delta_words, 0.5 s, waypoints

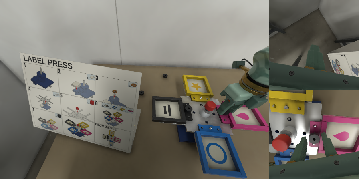R 320 368 224, -1 100 -1, 98 1 20, 35. L -503 305 168, -28 90 32, 75 -1 67, 0. Base. Head 4 49. Camera 493, 0 76 65, 100 0 0

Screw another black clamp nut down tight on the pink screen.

R right 1 near 1 ccw 64 L right 0 open 1
